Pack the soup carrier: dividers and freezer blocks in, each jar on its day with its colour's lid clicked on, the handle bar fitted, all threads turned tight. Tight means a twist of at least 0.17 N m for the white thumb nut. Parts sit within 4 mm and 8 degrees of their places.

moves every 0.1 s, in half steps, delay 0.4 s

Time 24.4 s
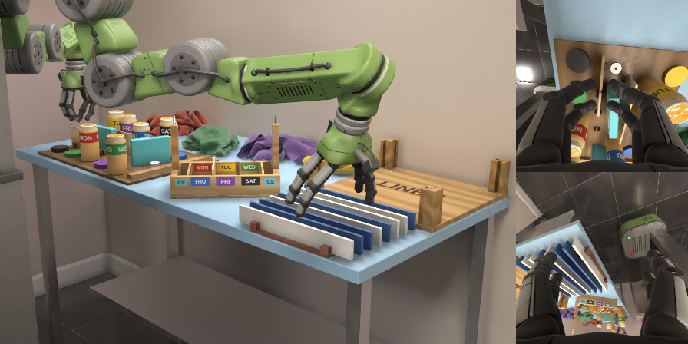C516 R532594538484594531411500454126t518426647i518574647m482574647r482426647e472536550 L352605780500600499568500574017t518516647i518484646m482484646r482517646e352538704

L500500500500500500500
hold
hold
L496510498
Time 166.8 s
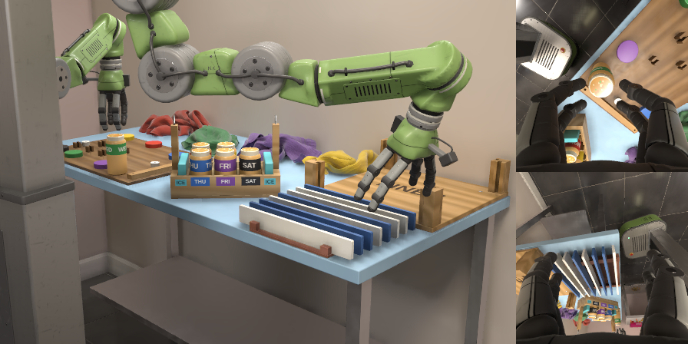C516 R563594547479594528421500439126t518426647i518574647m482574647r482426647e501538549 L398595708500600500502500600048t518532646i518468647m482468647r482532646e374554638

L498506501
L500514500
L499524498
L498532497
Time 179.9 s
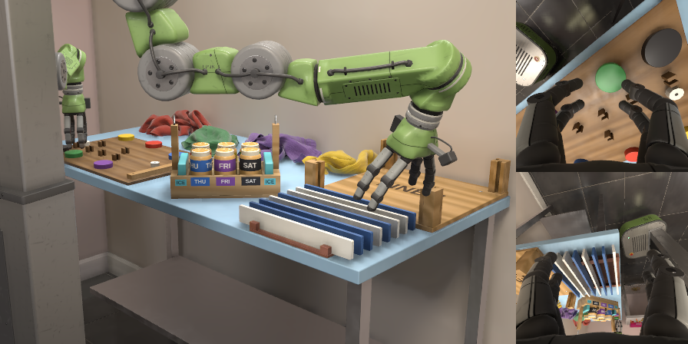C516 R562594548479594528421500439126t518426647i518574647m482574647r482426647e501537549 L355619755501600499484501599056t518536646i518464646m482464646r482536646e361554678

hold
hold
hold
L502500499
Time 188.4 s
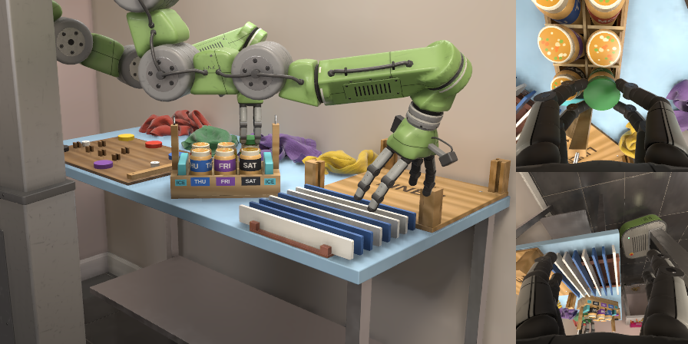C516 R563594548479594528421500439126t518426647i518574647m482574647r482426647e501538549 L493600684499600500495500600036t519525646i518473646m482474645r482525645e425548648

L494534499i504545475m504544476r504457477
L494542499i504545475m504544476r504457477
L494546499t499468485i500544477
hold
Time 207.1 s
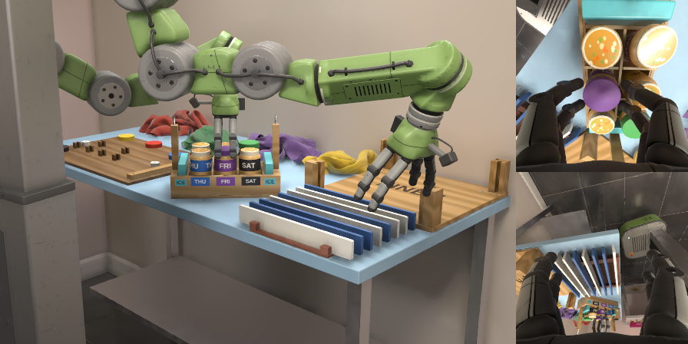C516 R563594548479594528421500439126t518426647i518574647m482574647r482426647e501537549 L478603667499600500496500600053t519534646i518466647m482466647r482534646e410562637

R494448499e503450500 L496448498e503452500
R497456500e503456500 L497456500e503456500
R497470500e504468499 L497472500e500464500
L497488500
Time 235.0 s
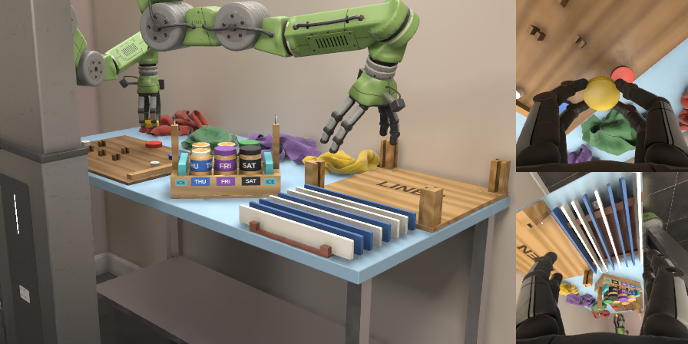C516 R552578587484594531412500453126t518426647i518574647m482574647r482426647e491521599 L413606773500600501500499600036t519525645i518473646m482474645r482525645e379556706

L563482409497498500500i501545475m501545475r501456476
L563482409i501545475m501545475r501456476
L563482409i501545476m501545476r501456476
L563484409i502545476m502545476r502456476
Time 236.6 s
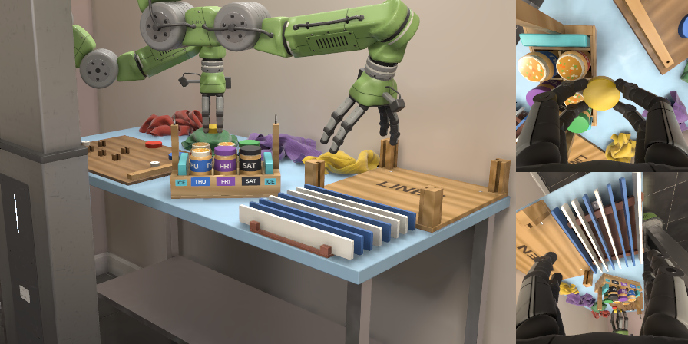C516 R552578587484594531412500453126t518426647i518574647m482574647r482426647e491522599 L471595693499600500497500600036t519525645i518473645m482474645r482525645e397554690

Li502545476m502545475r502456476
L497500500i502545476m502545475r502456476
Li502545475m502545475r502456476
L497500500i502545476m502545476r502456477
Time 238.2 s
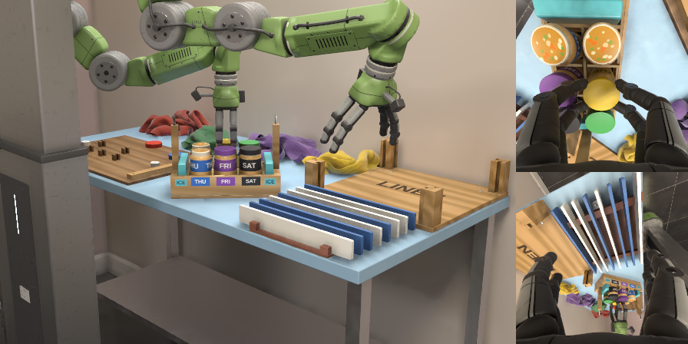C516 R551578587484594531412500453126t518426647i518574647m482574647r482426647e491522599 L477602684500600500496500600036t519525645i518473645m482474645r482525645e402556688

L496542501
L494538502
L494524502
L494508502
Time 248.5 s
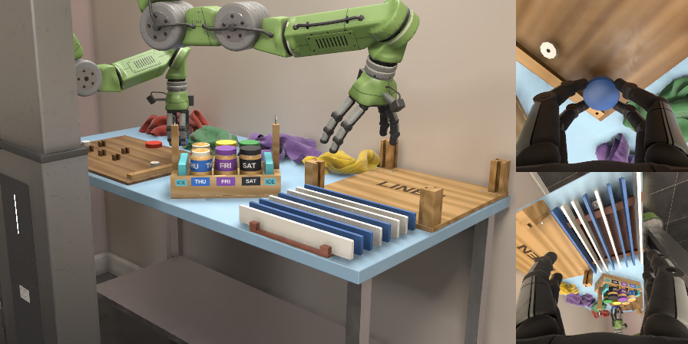C516 R551578587484594531412500453126t518426647i518574647m482574647r482426647e491522599 L438613743500600500501500600036t520524646i518473646m482473646r482525646e378561696

L536468409
L534470407497498500500
L534472407
L533474405497498500500
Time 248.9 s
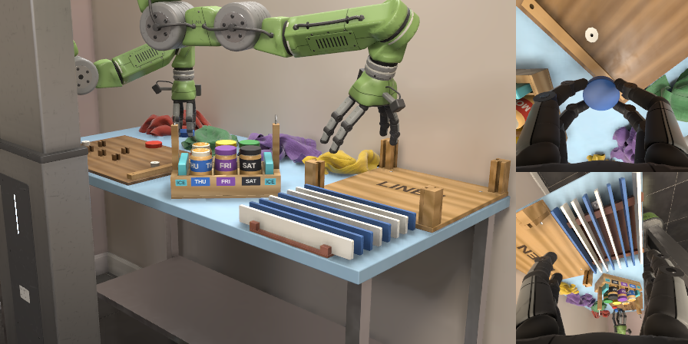C516 R551578587484594531412500453126t518426647i518574647m482574647r482426647e491522599 L446603725499600501500499600036t520524646i518473646m482473646r482525646e378559693

L529480403i501547475m501546475r501455475
L525484401499498498500i501547475m501546475r501455475
L522488399i501547475m501546475r501455475
L517494400497498500500i502547475m502546475r502455475
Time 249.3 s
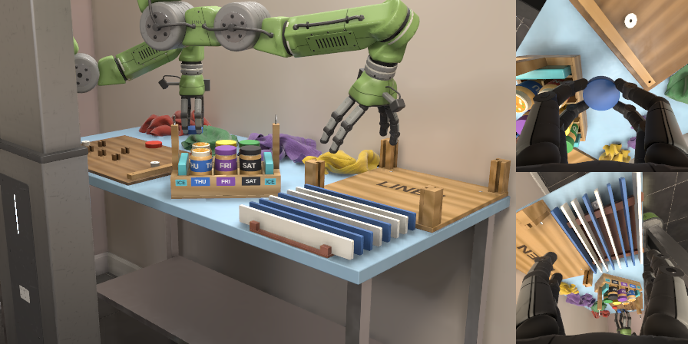C516 R551578587484594531412500453126t518426647i518574647m482574647r482426647e491522599 L454597705499600501499499600036t520524646i518473646m482473646r482525646e381558692

L511502409497498500500t498468484i502547475m502546475r502455475
L509508423i502547475m502546475r502455475
L506508442i502547475m502546475r502455475
L502506462498498501500i502547475m502546475r502455475
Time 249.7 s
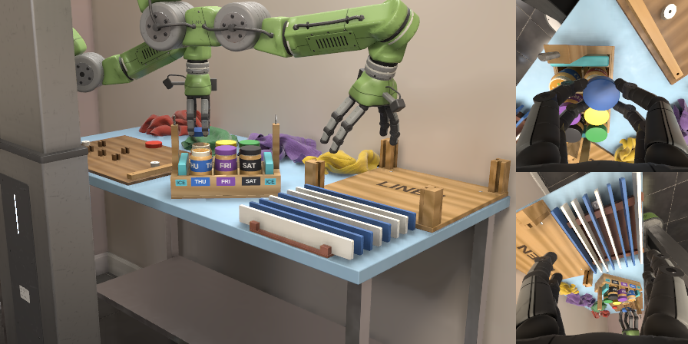C516 R551578587484594531412500453126t518426647i518574647m482574647r482426647e491522599 L460594680500600501497499600036t520524646i518473646m482473646r482525646e388557687

L499504481i502547475m502546475r502455475
L497500495499500498500i502547475m502546475r502455475
Li502547475m502546475r502455475
Li502547475m502546475r502455475
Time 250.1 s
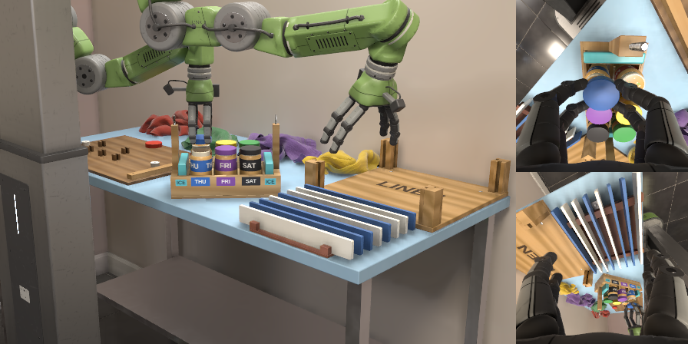C516 R552578587484594531412500453126t518426647i518574647m482574647r482426647e491522599 L462596667499600500496500600036t519524646i518473646m482473646r482524646e391557684

Li502547475m502546475r502455475
Li502547475m502546475r502455475
Li502547475m502546475r502455475
Li502547475m502546475r502455475
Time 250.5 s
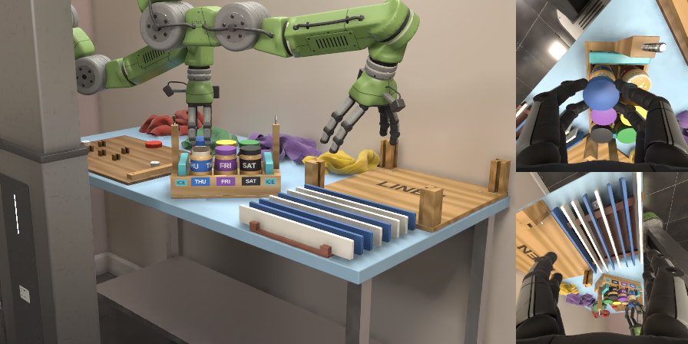C516 R551578587484594531412500453126t518426647i518574647m482574647r482426647e491522599 L462596666500600500496500600036t519524646i518473646m482473646r482524646e391558684

Li502547475m502546475r502455475
Li502547475m502546475r502455475
Li502547475m502546475r502455475
Li502547475m502546475r502455475
L497502502i503547475m502546475r502455475
L497508502i503547475m503546475r503455475
L497514502i503547475m503546475r503455475
L498514501i503547475m503546475r503455475
L498514501499500498500i503547475m503546475r503455475
L497514500i503547475m503546475r503455475
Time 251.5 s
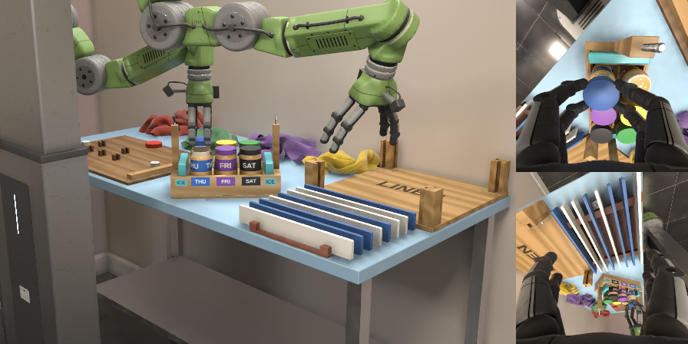C516 R551578587484594531412500453126t518426647i518574647m482574647r482426647e491522599 L462596667500600500496500600036t519524646i518473646m482473646r482524646e391558684

L496516501i503547475m503546475r503455475
L496514501i503547475m503546475r503455475
L497516500i503547475m503546475r503455475
L497522500i503547475m503546475r503455475
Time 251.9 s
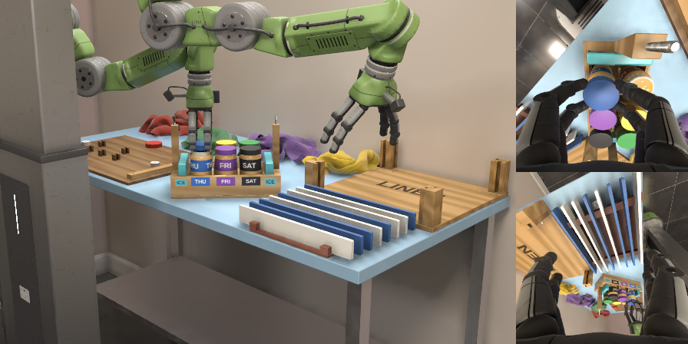C516 R552578587484594531412500453126t518426647i518574647m482574647r482426647e491522599 L462600667500600499496501600036t519524646i518473646m482473646r482524646e390560685

L496528501t498468485i503547475m503546475r503455475
L496536501t499468484
L496538501
hold
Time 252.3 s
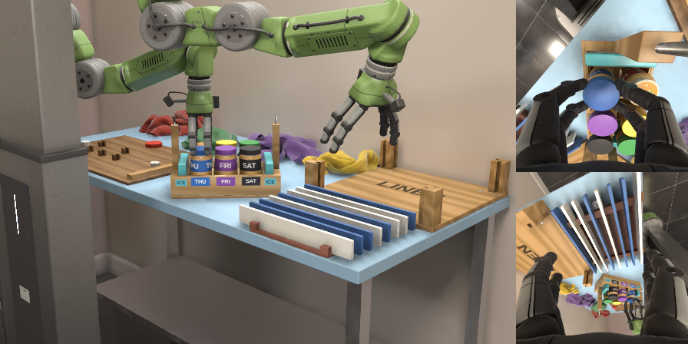C516 R551578587484594531412500453126t518426647i518574647m482574647r482426647e491521599 L462603667501600499496501600036t519524645i518473646m482473645r482524645e389560685

L495526503
L495512503
L495498503
L494488502
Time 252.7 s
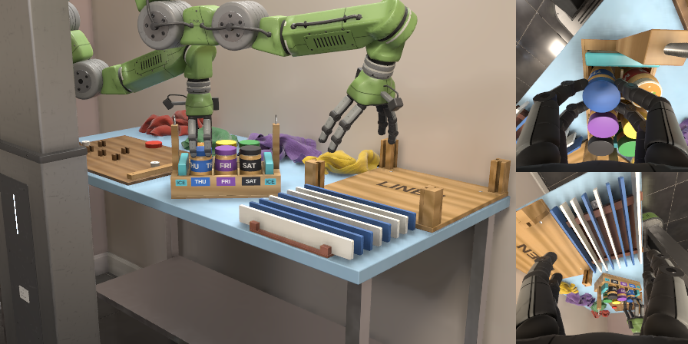C516 R551577587484594531412500453126t518426647i518574647m482574647r482426647e491522599 L462604666502600499496501600035t520524645i518473645m482475645r482525645e389561685

L496482501
hold
hold
hold
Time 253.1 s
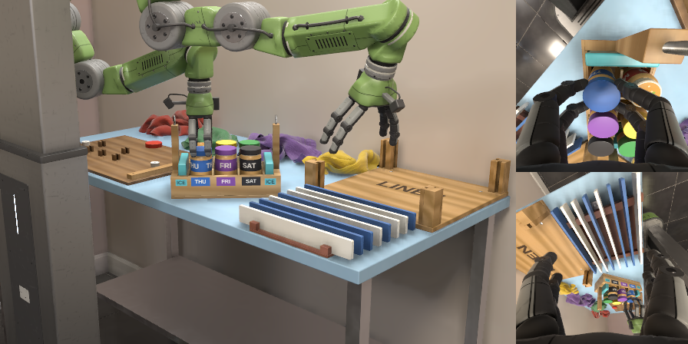C516 R552578587484594531412500453126t518426647i518574647m482574647r482426647e491522599 L462603666500600500496500600035t520524645i518473645m482474645r482525645e389561685

hold
L498504501
L500508503t498473489i500539482m500538482r500462481
L498508501t498479493i500531488m500531488r500469488
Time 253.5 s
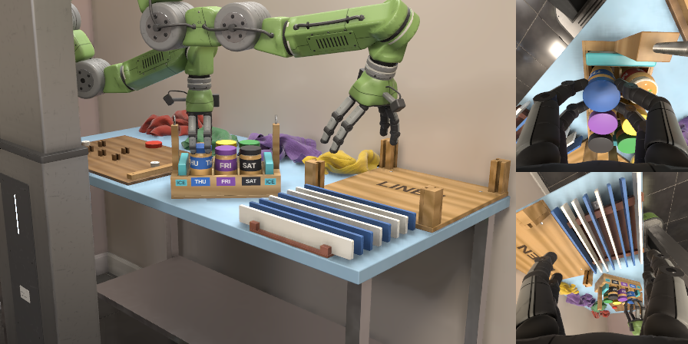C516 R551578587484594531412500453126t518426647i518574647m482574647r482426647e491522599 L462601667500600499496501600035t520524645i518473645m482474645r482525645e389560685

L497506500t498483495i500526491m500526491r500474491
L496500501t499485496i500523493m500522493r500478493
L496500501t499486496i500520494m500519494r500480493
Lt499487496i500518495m500517495r500482494
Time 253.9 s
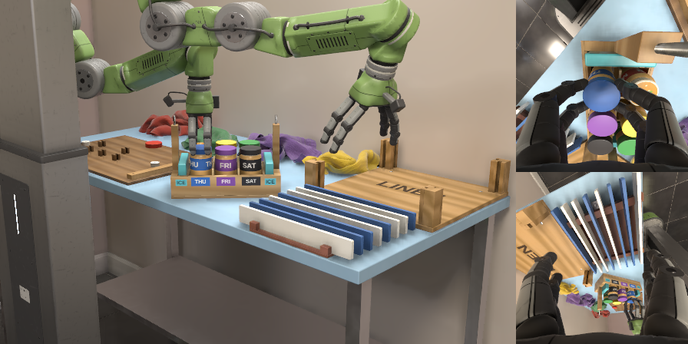C516 R552578587484594531412500453126t518426647i518574647m482574647r482426647e491522599 L462603667500600500496500600035t520524645i518473645m482474645r482525645e389560685

Lt499488497i500516496m500516496r500483495
L497502500t499491498i500512498m500512498r500488497
Lt500497499i500504499m500504499r500496499
Lt500501500i500500499m500500499r500501500
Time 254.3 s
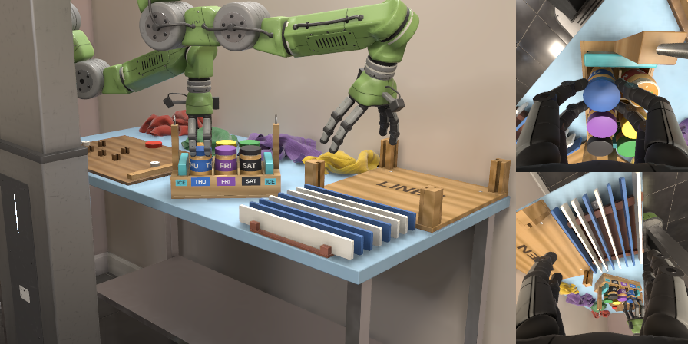C516 R551578587484594531412500453126t518426647i518574647m482574647r482426647e491522599 L462603667500600500496501600037t520526646i518473646m482474646r482526646e389560685

Lt500501500i500499500m500499500r500501500
Lt500502500i500499500m500499500r500501500
Lt500502500i500498500m500498500r500502500
Lt499506500i500495500m500495500r500506500
Lt499507500i500494500m500494500r500507500
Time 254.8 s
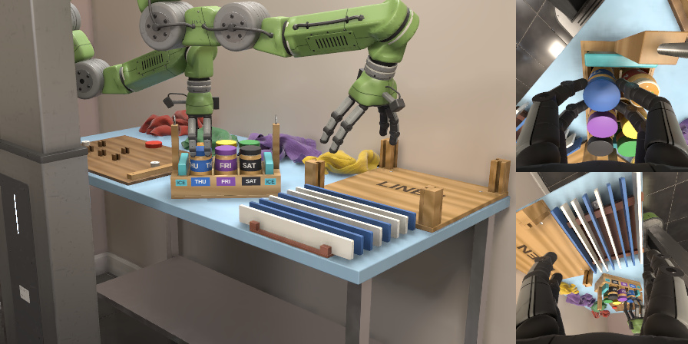C516 R551578587484594531412500453126t518426647i518574647m482574647r482426647e491522599 L462603667500600499496501600041t520527646i518471646m482472646r482528646e389560685

Lt499505500r500505500
Lt499502500i500499500
hold
hold
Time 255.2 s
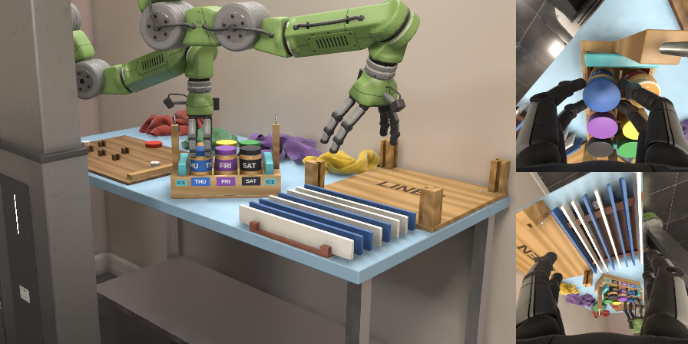C516 R552578587484594531412500453126t518426647i518574647m482574647r482426647e491522599 L462604667500600500496500600048t520531646i518468646m482469646r482531646e389561685

L498484501i500500501m500500501
L498470501
L496460505
L495460513t500502500i500499500m500499500r500502500
L495468531
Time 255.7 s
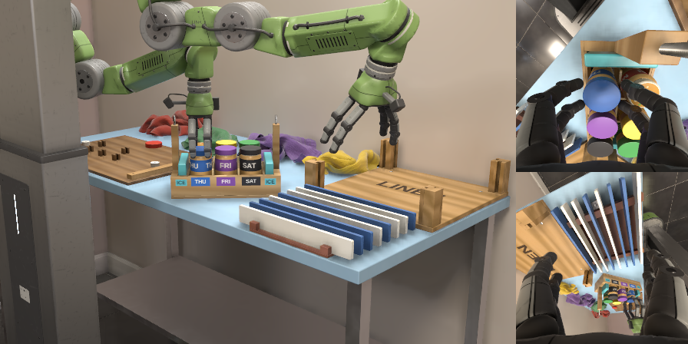C516 R551578587484594531412500453126t518426647i518574647m482574647r482426647e491522599 L462603667500600499496501600053t518535646i518465646m482465646r482534646e389560685

L493480549t500501500
L490490573m500499500
L486498591
L477506599501502502500
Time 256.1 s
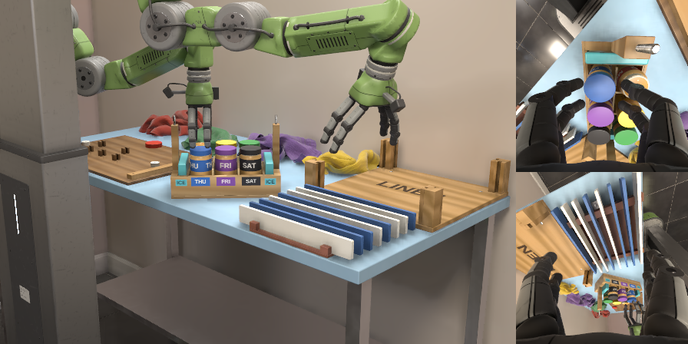C516 R552578587484594531412500453126t518426647i518574647m482574647r482426647e491521599 L462595669501600499496501600055t518535646i518465647m482465647r482535646e390558685

L470512600
L465516599
L462518598502502499500
L457522594
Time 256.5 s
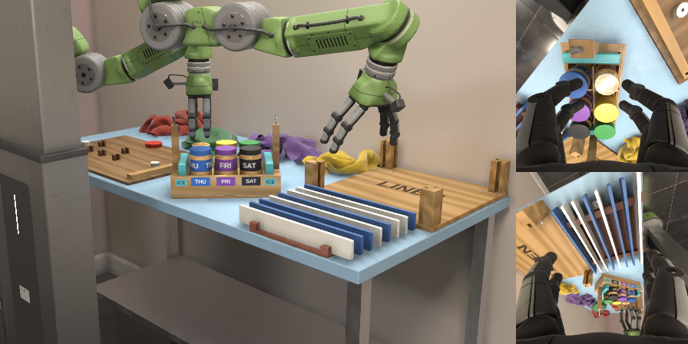C516 R551578587484594531412500453126t518426647i518574647m482574647r482426647e491522599 L460593686500600499496501600056t518536646i518464647m482464647r482536646e386557689

L454524594
L452524595
L451524594503502500500
L450524592
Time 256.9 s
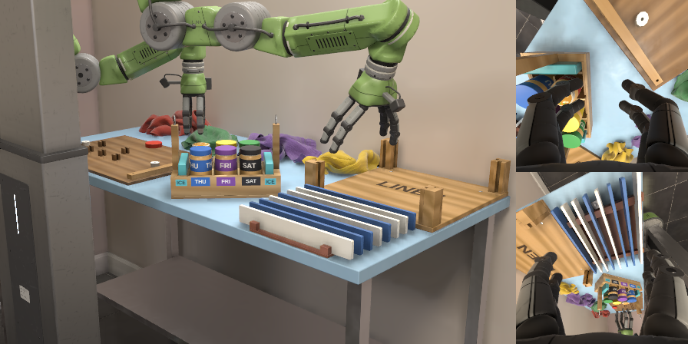C516 R551578587484594531412500453126t518426647i518574647m482574647r482426647e491521599 L452597707500600498498502600056t518536646i518464647m482464647r482536646e380558692

L450524592
L451526594
L451526594503502500500
L450526592
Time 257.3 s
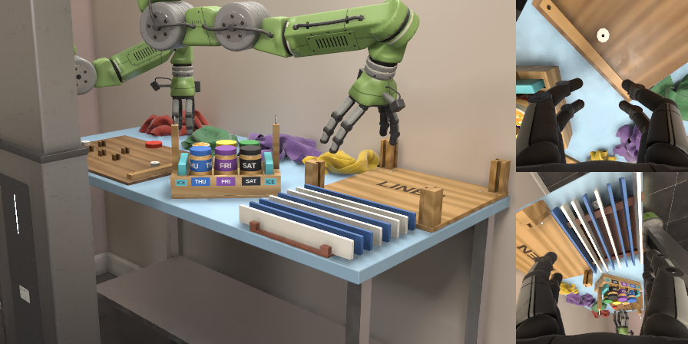C516 R551578587484594531412500453126t518426647i518574647m482574647r482426647e491522599 L442602728500600499499501600056t518536646i518464647m482464647r482536646e376559693

L450524592
L451524594
L450526592503502500500
L450526592
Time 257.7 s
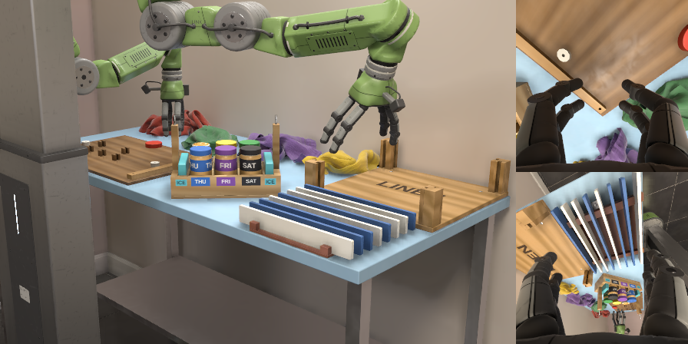C516 R551578587484594531412500453126t518426647i518574647m482574647r482426647e491522599 L432608748500600499500501600056t518536646i518464647m482464647r482536646e378560697

L452524591
L456522583
L462520571
L471514555503502500500
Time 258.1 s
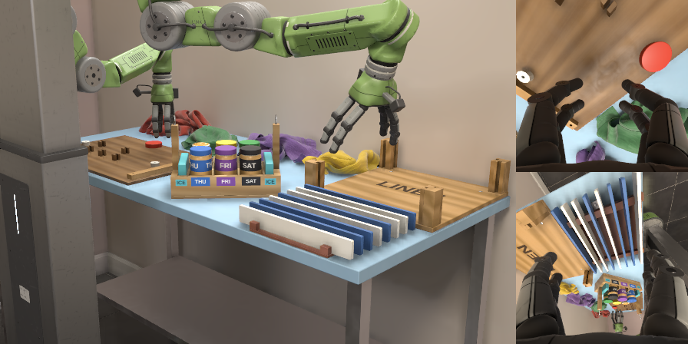C516 R551578587484594531412500453126t518426647i518574647m482574647r482426647e491522599 L421614767500600499500501600056t518536646i518464647m482464647r482536646e380559705

R497498500 L479508537
L488504518
hold
hold
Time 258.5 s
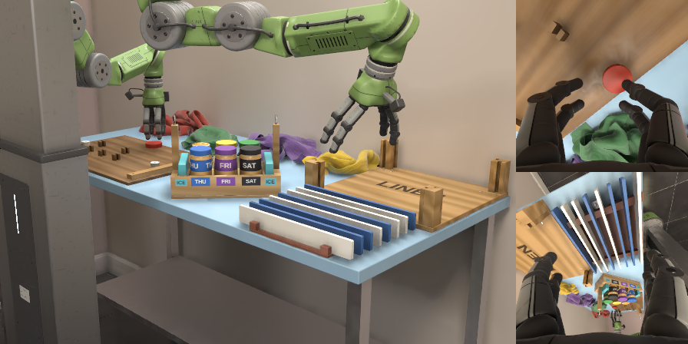C516 R551578587484594531412500453126t518426647i518574647m482574647r482426647e491521599 L413619784500600499501501600056t518536646i518464647m482464647r482536646e382558715

hold
hold
L500508500
L501518502
